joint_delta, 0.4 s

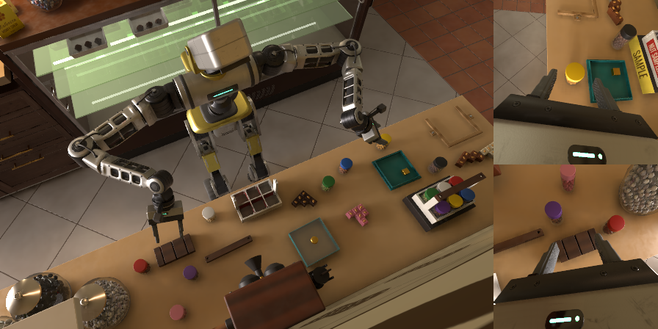R joints 95 74 -95 122 -126 79 57, 475 -359 138, 56 -26 -79, -16 -96 21, 68. L joints 69 78 -76 110 -140 99 105, 417 519 105, 17 69 -70, 97 -25 -1, 68. Torso joints 426. Base. Camera 852 -161 1165, -45 13 -89, 39 92 -7

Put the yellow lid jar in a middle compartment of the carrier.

R456538500463420478628500
